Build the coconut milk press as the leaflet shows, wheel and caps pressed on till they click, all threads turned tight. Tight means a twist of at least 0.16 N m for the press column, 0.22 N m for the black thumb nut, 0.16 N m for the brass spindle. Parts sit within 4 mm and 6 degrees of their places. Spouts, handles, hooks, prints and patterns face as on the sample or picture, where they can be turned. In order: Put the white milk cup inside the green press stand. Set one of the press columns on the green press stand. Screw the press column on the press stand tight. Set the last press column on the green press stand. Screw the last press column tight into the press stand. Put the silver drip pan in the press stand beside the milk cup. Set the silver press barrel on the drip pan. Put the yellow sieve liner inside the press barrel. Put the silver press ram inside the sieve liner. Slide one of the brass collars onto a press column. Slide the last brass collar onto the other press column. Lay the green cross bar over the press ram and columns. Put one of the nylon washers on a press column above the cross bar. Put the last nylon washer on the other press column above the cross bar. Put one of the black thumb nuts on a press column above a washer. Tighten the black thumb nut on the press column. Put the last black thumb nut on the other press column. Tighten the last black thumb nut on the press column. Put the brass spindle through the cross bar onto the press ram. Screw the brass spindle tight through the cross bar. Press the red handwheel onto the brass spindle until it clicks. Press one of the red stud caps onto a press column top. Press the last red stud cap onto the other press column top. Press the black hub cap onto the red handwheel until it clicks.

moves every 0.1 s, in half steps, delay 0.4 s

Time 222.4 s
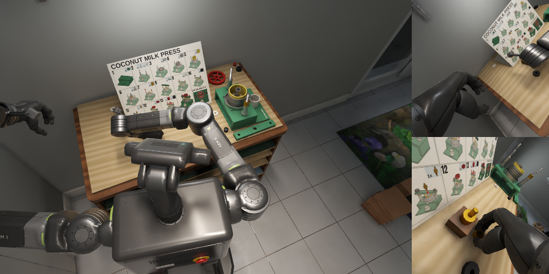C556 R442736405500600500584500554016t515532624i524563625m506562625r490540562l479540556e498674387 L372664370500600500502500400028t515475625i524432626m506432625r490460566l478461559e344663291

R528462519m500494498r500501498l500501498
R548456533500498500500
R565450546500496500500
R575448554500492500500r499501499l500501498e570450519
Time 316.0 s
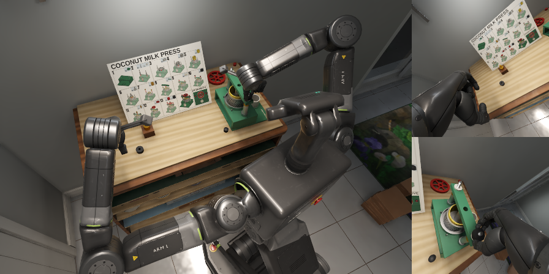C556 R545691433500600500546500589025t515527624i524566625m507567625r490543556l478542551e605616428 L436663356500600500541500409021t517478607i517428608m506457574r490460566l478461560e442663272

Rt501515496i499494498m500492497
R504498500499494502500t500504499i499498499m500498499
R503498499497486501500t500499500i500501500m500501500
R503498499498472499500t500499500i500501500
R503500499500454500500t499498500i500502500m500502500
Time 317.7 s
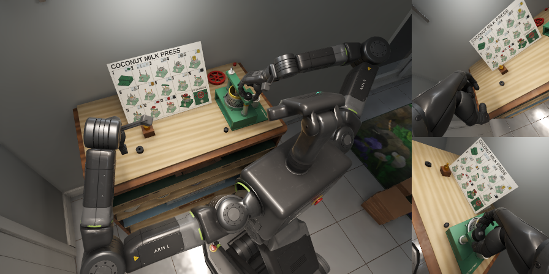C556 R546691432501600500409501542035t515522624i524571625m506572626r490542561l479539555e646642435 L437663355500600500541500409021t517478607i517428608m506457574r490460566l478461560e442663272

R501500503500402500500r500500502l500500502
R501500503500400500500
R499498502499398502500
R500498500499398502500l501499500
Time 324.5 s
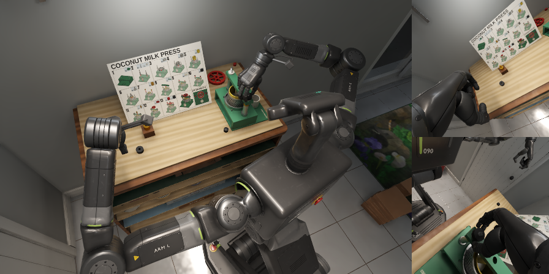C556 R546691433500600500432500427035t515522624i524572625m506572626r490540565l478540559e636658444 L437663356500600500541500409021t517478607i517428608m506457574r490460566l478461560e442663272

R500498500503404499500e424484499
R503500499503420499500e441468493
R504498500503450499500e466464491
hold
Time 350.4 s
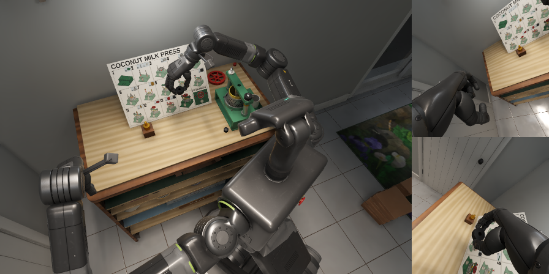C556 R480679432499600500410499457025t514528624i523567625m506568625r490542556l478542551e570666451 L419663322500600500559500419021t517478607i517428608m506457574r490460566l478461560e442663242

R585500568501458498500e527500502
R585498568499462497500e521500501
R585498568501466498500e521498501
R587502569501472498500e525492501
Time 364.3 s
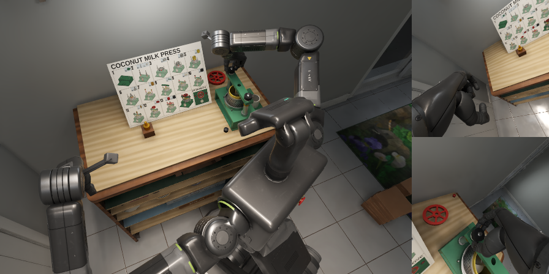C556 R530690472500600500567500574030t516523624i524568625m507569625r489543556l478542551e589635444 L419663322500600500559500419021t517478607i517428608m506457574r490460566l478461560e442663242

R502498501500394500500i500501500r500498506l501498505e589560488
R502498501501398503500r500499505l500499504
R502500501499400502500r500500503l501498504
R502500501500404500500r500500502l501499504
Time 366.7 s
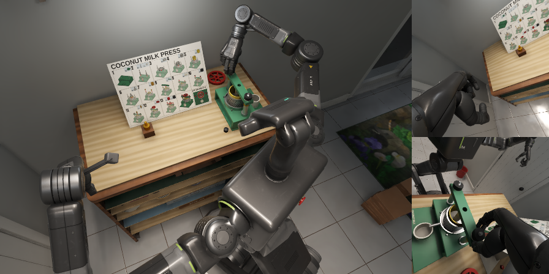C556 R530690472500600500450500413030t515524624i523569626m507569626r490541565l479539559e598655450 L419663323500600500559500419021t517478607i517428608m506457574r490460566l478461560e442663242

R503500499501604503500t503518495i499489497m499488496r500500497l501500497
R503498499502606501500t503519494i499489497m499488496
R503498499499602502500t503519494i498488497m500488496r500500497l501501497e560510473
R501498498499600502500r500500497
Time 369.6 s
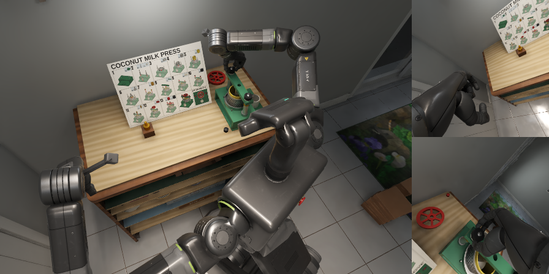C556 R530690472500600500579500562028t515525624i524568626m506567626r490543556l478542551e587637444 L419663322500600500559500419021t517478607i517428608m506457574r490460566l478461560e442663242

R503498499500394500500t500499500m500502500r500499504l500499503e597554490
R502500501500394500500t500501500r500499503
R502500501500396500500t500501500r500498507l501498506
R502500501499398502500r500499504l501500503
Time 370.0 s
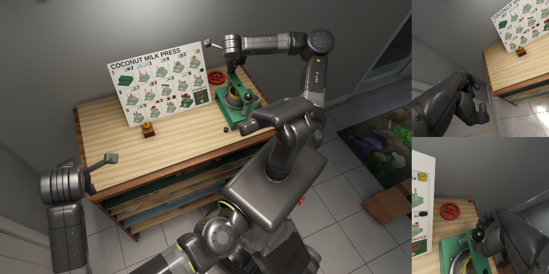C556 R530690472500600500518500598035t515522624i524572626m506571626r490543556l478542551e608643444 L419663322500600500559500419021t517478607i517428608m506457574r490460566l478461560e442663242

R502500501499400502500l500500503e540536487
R501498503500404500500r500500502l500500502
R499498502500406500500r500500502
R499500502500406500500
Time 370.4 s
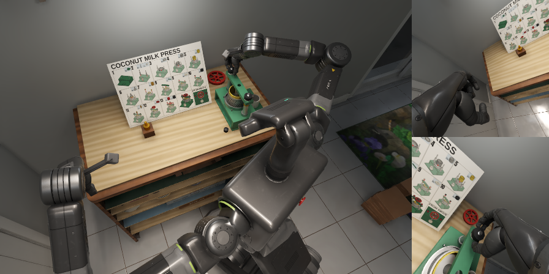C556 R530690472501600500451500587035t515522624i524572626m506572626r490542559l478540554e621653442 L420663322500600500559500419021t517478607i517428608m506457574r490460566l478461560e442663242

R499500502500406500500r500500502l501500501
R501500503500400500500
R500500500500396500500
R498498499500394500500r500499501l500499501
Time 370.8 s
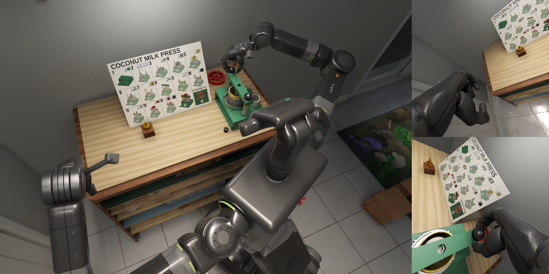C556 R531691472500600500403500525035t515522624i524572626m506572626r490541564l478540558e624658441 L420663322500600500559500419021t517478607i517428608m506457574r490460566l478461560e442663242

R497498501500400500500
R497498501500412500500
R498498499500434500500e436488510
R501498498500468500500
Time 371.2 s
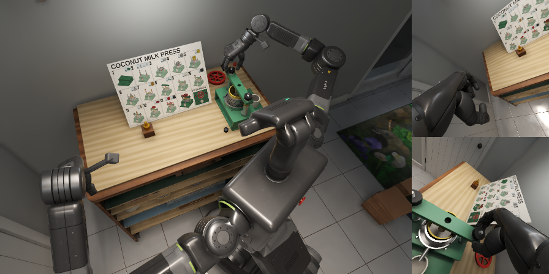C556 R531691472500600500412500452035t515522624i524572626m506572626r490541565l479540559e611655447 L420663323500600500559500419021t517478607i517428608m506457574r490460566l478461560e442663242

hold
hold
hold
hold
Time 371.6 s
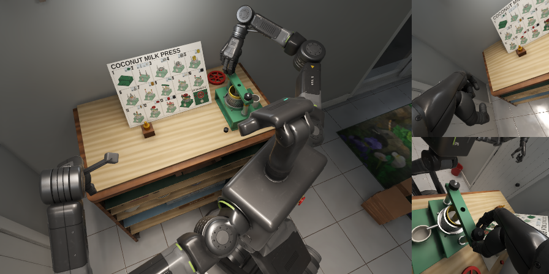C556 R530690472500600500449500414035t515522624i524572626m506572626r490540566l479539560e598654449 L419663323500600500559500419021t517478607i517428608m506457574r490460566l478461560e442663242

R500500500502506501500t500502500i500497500m501497500
R500500500502512501500t500505500i500494500m501494500
R500498500500526500500
R500498500500542500500t500504500i500494500m500494499
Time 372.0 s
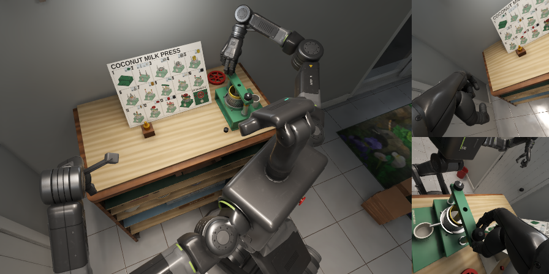C556 R531690472500600500453500412035t515522624i524572626m506572626r490540566l479539560e597653449 L420663323500600500559500419021t517478607i517428608m506457574r490460566l478461560e442663242

R503498499500570500500i499497499m499497498
R504498500500592500500t501511497i499494498m499493497r500501498l500501498e586512477
R504498500499604502500t502519494i498491497m499490496r500500497l501500497
R502498501501604503500t503521494i498489497m500488496l501501497
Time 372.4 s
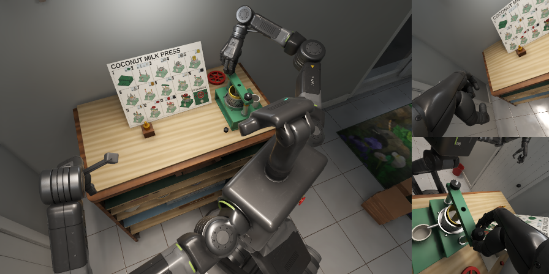C556 R530691472500600500441500420028t515525624i524568626m507569626r490540566l479539560e603654449 L419663323500600500559500419021t517478607i517428608m506457574r490460566l478461560e442663242

R502498501501602503500i498488497r500500497l501501497
R500498500500600500500m500488496r500500497e543506479
R500498500500596500500t501519494l500500498
R500498500500596500500r500500497l500500498
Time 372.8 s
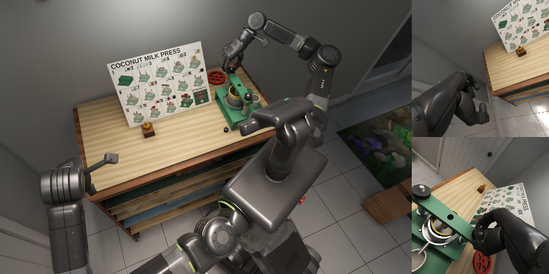C556 R530691472501600500403501475025t515527624i524567625m506568625r490540564l479539558e620658443 L419663322500600500559500419021t517478607i517428608m506457574r490460566l478461560e442663242

R500498500499598502500
R500498500500600500500r500501497l500501498e472466509
R500498500500602500500
R500498500500606500500
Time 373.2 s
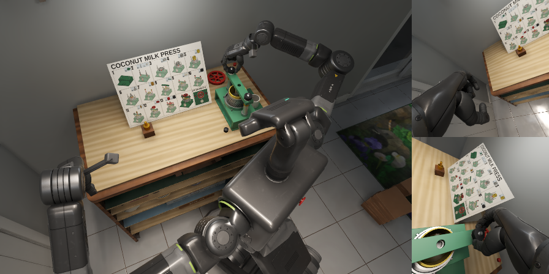C556 R530691472500600500411500546025t515527624i524567626m507568626r490540561l479540555e625659441 L420663322500600500559500419021t517478607i517428608m506457574r490460566l478461560e442663242

R502498501500606500500r499501498l500501498e417440513
R501498503500606500500
R502498501500608500500e403450507
R502498501500606500500r500502499
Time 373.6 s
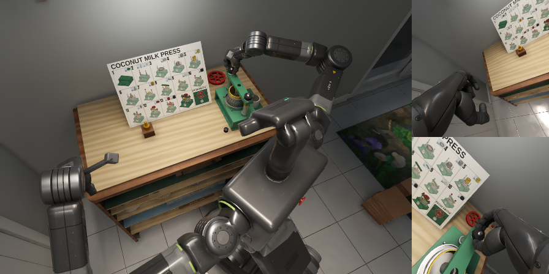C556 R530691472500600500457500590025t515527624i524567626m507568626r491541558l479541553e619653442 L420663323500600500559500419021t517478607i517428608m506457574r490460566l478461560e442663242

R502498501500598500500
R502498501500586500500e429476494
R503498499500562500500e451472489
R503498499500528500500
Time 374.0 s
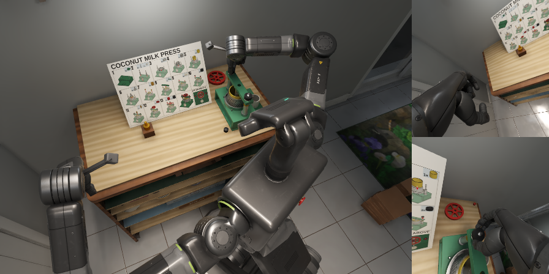C556 R530691472500600500534500594025t515527624i524566625m507567626r490542556l478542551e601641445 L419663322500600500559500419021t517478607i517428608m506457574r490460566l478461560e442663242

hold
hold
hold
hold
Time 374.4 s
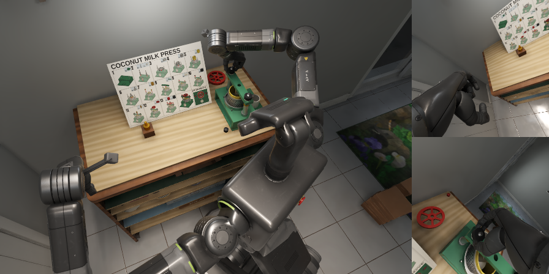C556 R530691472500600500583500556025t514527624i524566625m507567626r490543556l478542551e586636444 L419663323500600500559500419021t517478607i517428608m506457574r490460566l478461560e442663242

Rt503521494
hold
R504498500
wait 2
R503498499500496500500t502516496i499492498m499492497
R503498499500490500500t501505499i500497499m500497499
R503498499502476501500t500499500i500501500m500501500
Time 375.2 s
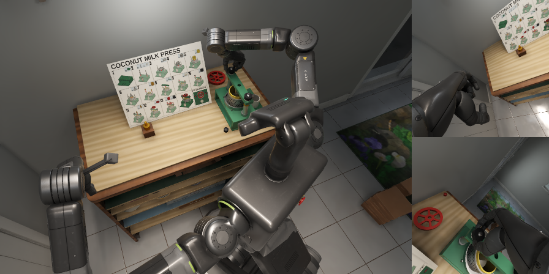C556 R530691472500600500584500554025t515526624i524566625m507567626r490543556l478542551e585636444 L419663323500600500559500419021t517478607i517428608m506457574r490460566l478461560e442663242

R503498499502458501500t499499500
R502498501500430500500t499499500i500502500m500502500e555504498
R503500499500408500500t499498500i500502500m500503500
R505500499500396500500t499497500i500504500m500504500
R504498500500394500500e599544494
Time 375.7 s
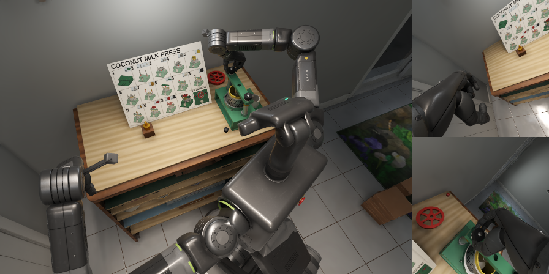C556 R530691472500600500579500562027t516525624i524567626m506567626r490543556l478542551e587636444 L419663323500600500559500419021t517478607i517428608m506457574r490460566l478461560e442663242

R502498501500396500500t499499500
R500498500500394500500r500499502l500499501
R502498501500396500500r500498506l501498505
R502500501500398500500r500498504l500498504e558550486
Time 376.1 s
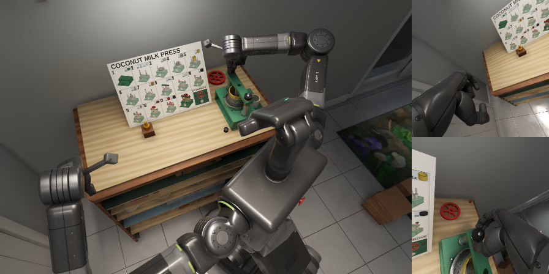C556 R530691472500600500518500598034t515522624i524570626m506571626r490543556l478542551e608643443 L419663322500600500559500419021t517478607i517428608m506457574r490460566l478461560e442663242

R502500501500404500500t501500500r500497504l501498504
R500500500500406500500r500498503l501498503
R499500502500408500500r500498503
R501498503499408502500r500500502l500500502
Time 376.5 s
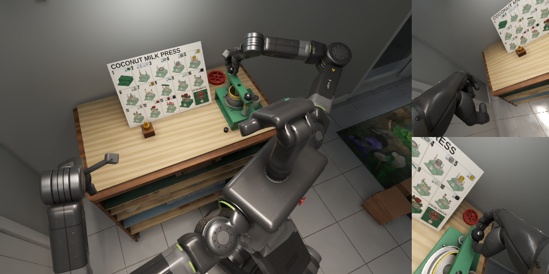C556 R531691472500600500443500582035t514521624i524572626m506572626r490542559l479540554e623655441 L420663322500600500559500419021t517478607i517428608m506457574r490460566l478461560e442663242

R499498502500406500500r500500502e468506518
R499500502500400500500
R499502502500396500500l500501501
R499498502502394501500r500501501
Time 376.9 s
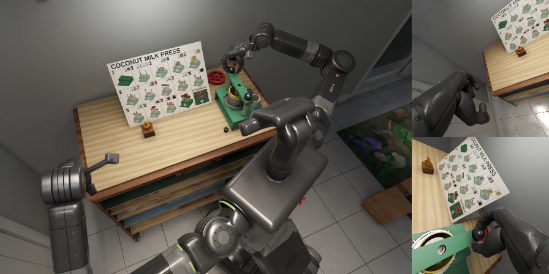C556 R531691472501600500406500535036t515521624i524572626m506572626r490539563l479538557e625658440 L420663322500600500559500419021t517478607i517428608m506457574r490460566l478461560e442663242

R498498499500398500500r500501501l500500501e414482523
R498498499500410500500r500501501
R500498500500432500500
R501500498501466498500
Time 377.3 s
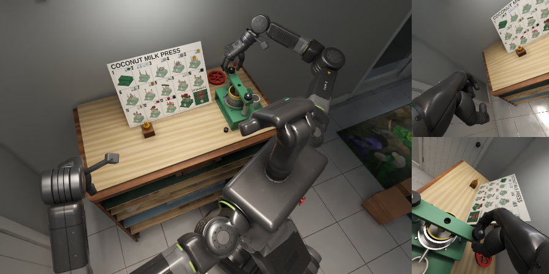C556 R531691473500600500411500454036t515521624i524572626m506572626r490539565l478539558e611657447 L420663323500600500559500419021t517478607i517428608m506457574r490460566l478461560e442663242

hold
R503498499
R503498499500500500500
hold
